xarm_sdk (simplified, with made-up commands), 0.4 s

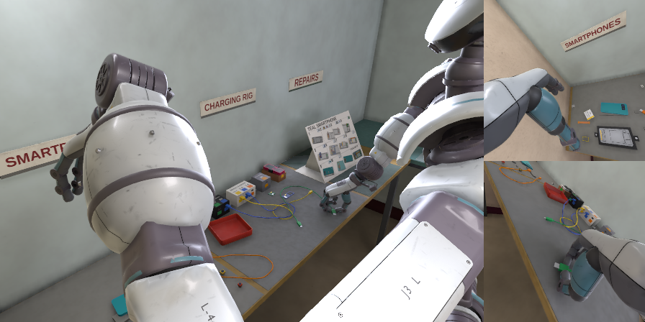R 326 -471 -2, 6 3 -100, 93 35 7, 4, tips 24 39 132, 28 71 134, 9 54 80. L 621 414 488, 0 0 -100, -99 -17 0, 119, tips 22 14 152, 30 -130 154, 6 -130 154. Base. Camera 137 771 825, 41 -80 -44, -89 -46 0
right.set_servo_cartesian([325.8, -470.8, -2.1, 176.0, -0.2, 110.8])
right.set_gripper_position(27)
right.move_thumb(24.3, 38.6, 131.5)
right.move_index(27.5, 71.2, 134.5)
right.move_middle(8.9, 54.4, 80.0)
left.set_servo_cartesian([620.5, 414.3, 488.3, 179.7, -0.2, -80.3])
left.set_gripper_position(850)
left.move_thumb(21.5, 13.7, 151.9)
left.move_index(29.9, -129.6, 153.6)
left.move_middle(5.8, -130.1, 154.5)
base.move(0.0, 0.0, 0.0)

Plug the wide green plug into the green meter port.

right.set_servo_cartesian([326.9, -470.3, 4.6, 175.9, -0.2, 110.8])
right.set_gripper_position(0)
right.move_thumb(25.1, 43.1, 130.8)
right.move_index(28.2, 66.6, 132.7)
right.move_middle(8.9, 55.4, 79.0)
left.set_servo_cartesian([621.0, 414.0, 488.1, 179.7, -0.2, -80.3])
